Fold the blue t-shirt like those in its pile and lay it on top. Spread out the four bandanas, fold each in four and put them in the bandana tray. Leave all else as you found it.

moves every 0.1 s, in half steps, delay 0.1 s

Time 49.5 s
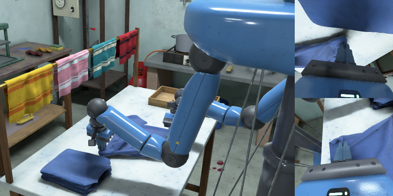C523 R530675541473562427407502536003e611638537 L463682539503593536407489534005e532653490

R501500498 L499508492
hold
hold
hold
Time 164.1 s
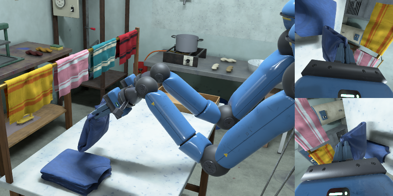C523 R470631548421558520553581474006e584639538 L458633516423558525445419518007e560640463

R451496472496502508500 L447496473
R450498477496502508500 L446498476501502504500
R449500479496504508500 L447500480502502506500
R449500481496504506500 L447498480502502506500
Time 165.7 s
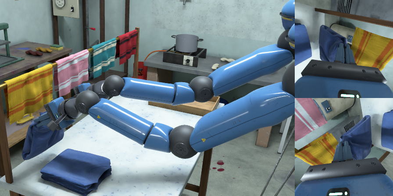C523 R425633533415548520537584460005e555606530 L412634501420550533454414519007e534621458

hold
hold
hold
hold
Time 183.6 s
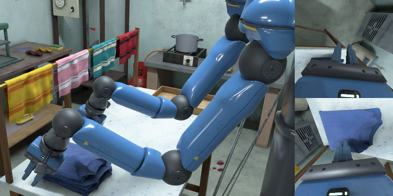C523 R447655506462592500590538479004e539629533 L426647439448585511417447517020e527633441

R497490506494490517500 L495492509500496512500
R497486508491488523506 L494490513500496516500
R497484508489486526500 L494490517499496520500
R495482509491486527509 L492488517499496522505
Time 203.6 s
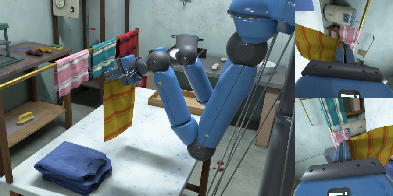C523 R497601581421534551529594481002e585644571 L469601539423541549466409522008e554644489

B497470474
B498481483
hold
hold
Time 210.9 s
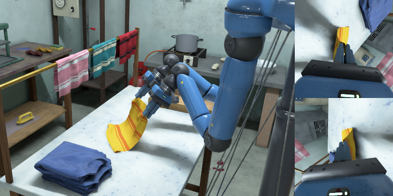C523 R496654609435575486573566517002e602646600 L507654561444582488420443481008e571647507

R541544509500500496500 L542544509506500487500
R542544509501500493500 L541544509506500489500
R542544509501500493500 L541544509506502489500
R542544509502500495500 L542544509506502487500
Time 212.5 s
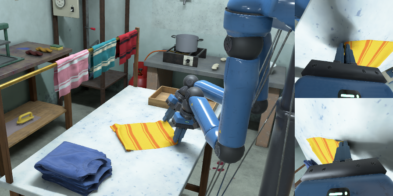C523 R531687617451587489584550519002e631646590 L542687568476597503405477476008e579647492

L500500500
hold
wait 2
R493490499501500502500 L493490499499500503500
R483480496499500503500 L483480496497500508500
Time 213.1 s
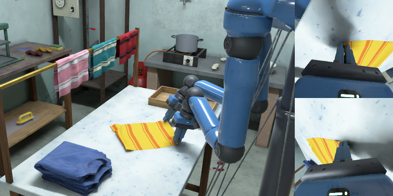C523 R531687617451587489584550519002e632646590 L542687568476597503405477476008e579647492

R472470494498500505500 L472470494494498513500
R462460492499500507500 L462460492492498518500
R455452490499500507500 L455450490491500521500
R451444490499500507500 L451444490490500523500
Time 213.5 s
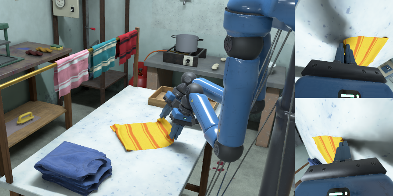C523 R525680616448585488582553518002e628647592 L536681567467594499408468477008e578647494

R450442488497500508500 L450442488490498523500
R450442488497500510500 L450442488490498523500
R450442488499500509500 L448442489492498523500
R450442488499500507500 L450442488493498520500
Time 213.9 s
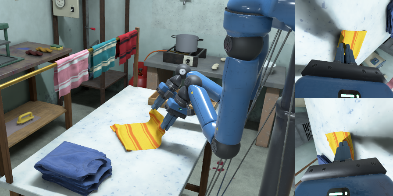C523 R514668613443581487579559517002e619647596 L525668564451587493415451479008e576647499

R450442488499498507500 L450442488493498520500
R451442490497500508500 L451442490492500518500
R451440490497500508500 L451440490494500517500
R451440490499500507500 L452440489496500517500
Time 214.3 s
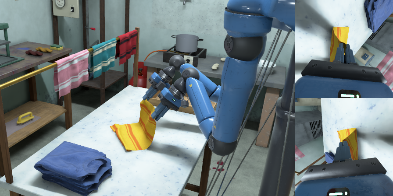C523 R501653611437577486575564516002e604646600 L512653562438578487425437482008e574647505

R452438489499500507500 L452438489495500515500
R454436488499500507500 L454436488495498515500
R455436490499500507500 L455436490495498515500
R455436490499500507500 L455436490495500515500
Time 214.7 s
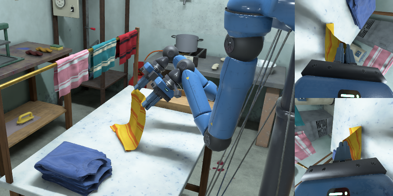C523 R492641608434574485572568516002e594644602 L503641559431571485431429484008e571646510

R454436488 L454438488497500514500
R452438489500500504500 L452440489496500512500
R450442488499500507500 L451440490496500510500
R450446488499500507500 L451444490497500510500
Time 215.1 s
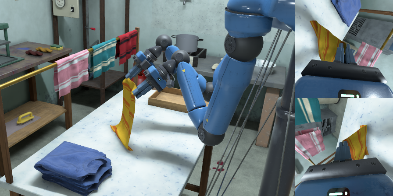C523 R480625606431570485569571515002e577637604 L491625557423562483440422486008e564644518

R448448489499500509500 L447448487499500509500
R445450488499500509500 L443452487499500507500
R445458488499500507500 L446458489498500505500
R451466490498500505500 L452466489
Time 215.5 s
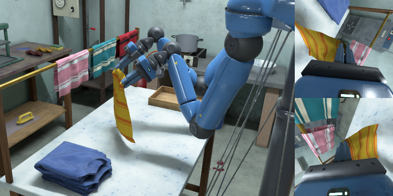C523 R469615603427567484565574515002e568632604 L480615554420558482444418487008e558642523

R462476492498500505500 L464476491499500503500
R475482493 L476484495
R490490496 L488490496501500502500
R499496498501500502500
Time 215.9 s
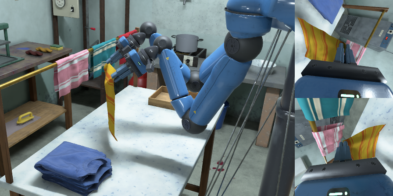C523 R460610601425564483563576514002e561628604 L471610553420557482445417488008e552639526

hold
hold
hold
hold
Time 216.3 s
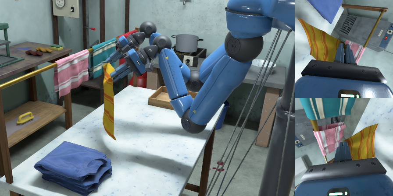C523 R460609601425564483562577514002e561627604 L471609552419556482445417488008e551639526

L503500501
hold
hold
L500500500
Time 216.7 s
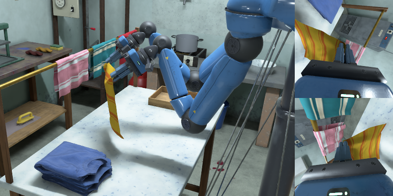C523 R460609601425564483562577514002e561627604 L471609553419556482445417488008e552639526

hold
hold
hold
hold
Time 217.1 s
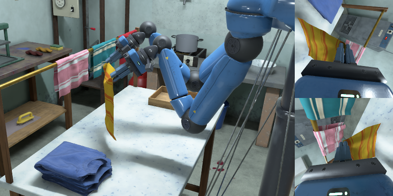C523 R460609601425564483562577514002e561627604 L471610553419556482445417488008e552639526

R507504501 L507506501
R514512503499500498500 L514512503
R522520506501500497500 L524518505501500497500
R531526507500500496500 L531526507500500496500
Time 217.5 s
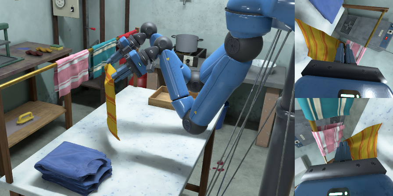C523 R462611601425564483563576514002e562629604 L473611553419556482445417488008e553640525

R538532508500500496500 L538532508500500496500
R542536509500500496500 L542536509502500495500
R545536510500500496500 L545536510502500495500
R543538511502500495500 L542538509500500496500
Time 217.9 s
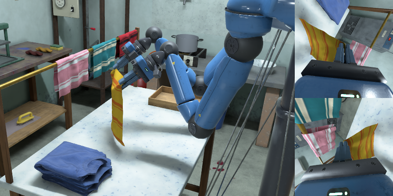C523 R470618603428567484565574514002e570633604 L481618555421559482442419487008e559642522

R541542509502500495500 L541540509501500493500
R540542508500500496500 L541542509501500493500
R538542508500500496500 L538542508501500493500
R538544508502500495500 L537544507503500490500
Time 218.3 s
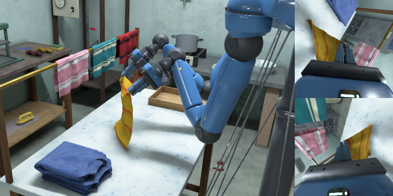C523 R479627606430570484568572515002e579639604 L490627557424563483439422486008e565644517

R538544508502500495500 L538544508503500490500
R537542507500500496500 L538544508503500490500
R537542507500500496500 L536544509503500490500
R536544509 L536544509503500490500
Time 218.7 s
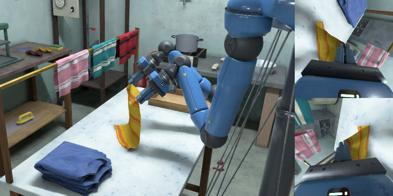C523 R487637607433572485571569516002e589643603 L498637559428568484434427485008e569646512

R536546509501500497500 L538544508503500490500
R535546507500500496500 L537544507504500490500
R535544507502500495500 L535544507504500490500
R536544509502500495500 L535546507504500488500
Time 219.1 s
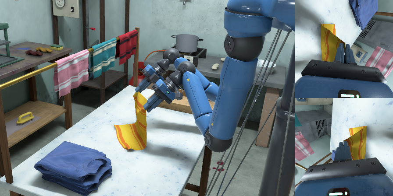C523 R495647609435574485573567516002e600646601 L507647561433573486429432483008e573647507

R536544509500500496500 L535546507504500488500
R535544507500500496500 L536544509506502487500
R537546507502500495500 L536544509505502485500
R537546507502500495500 L535546507505500485500
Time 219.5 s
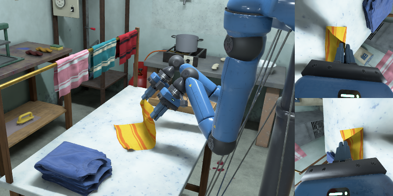C523 R503657611437577486575564517002e609647599 L515657563440579488423439481008e575647503

R535544507501500493500 L535546507507500484500
R536544509501500493500 L535544507508500482500
R536544509501500493500 L537544507508500482500
R537544507501500493500 L538544508508502482500
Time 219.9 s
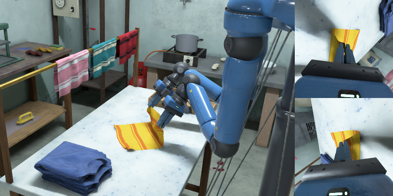C523 R512667613441580487578560518002e618647597 L523668564451587492416450479008e576647499

R538544508501500493500 L538542508506502483500
R541542509501500493500 L538542508506500483500
R541542509501500493500 L541540509507500484500
R541538509503500492500 L541538509507502484500
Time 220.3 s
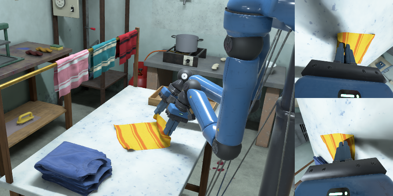C523 R520677615445583487581556518002e625647594 L531678566463593496410463477008e577647496

R538534508503500492500 L538534508507502484500
R533530506501500493500 L533528508507502486500
R526522505500500496500 L526520505506502489500
R519514503500500496500 L517514504503500492500
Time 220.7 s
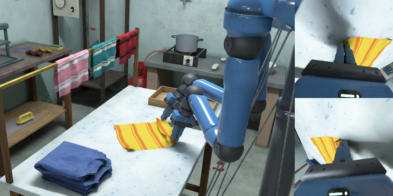C523 R528685617450586489584552519002e630646591 L540685568473596502406474477008e578647493

R510506503 L510508503
L503502501
hold
hold
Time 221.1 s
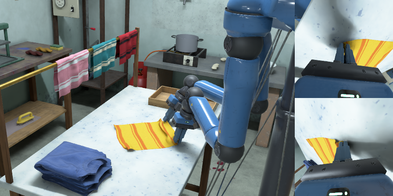C523 R531687617451587489584550519002e632646590 L542687569476597503405478476008e578647492

hold
R503498501 L503498501
R507500501501500497500 L507500501501500497500
R512500504502500495500 L512500502502502495500
R516500502501500493500 L516500502502502495500
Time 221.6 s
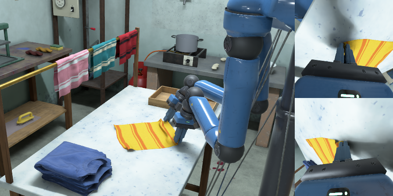C523 R532687618453587489585548519002e632646590 L543687569478598504405480477008e579647492

R519500503501500493500 L519500505501500493500
R521500504501500493500 L521500504501500491500
R521500504501500491500 L521500504501500493500
R519502503501500493500 L517500504502500495500
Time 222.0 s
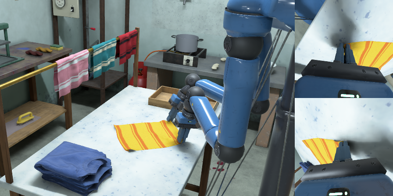C523 R536687618457590490588544520002e633646589 L547687570483598505404485477008e578647492

R512502504502500495500 L512500504502502495500
R510500503 L510500503500500496500
R505500502501500497500
hold
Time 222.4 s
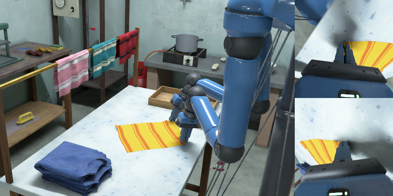C523 R539687619460591491589541520002e633646589 L550687570486599506404488477008e578647492

L500500500
hold
R499500498500500500512 L500500500500500500510
L500500500500500500508
R500500500
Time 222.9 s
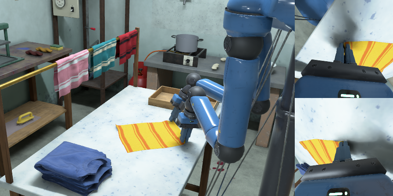C523 R539687619460591491589541520002e633646589 L550687570486599506403488477008e578647492

hold
hold
hold
hold
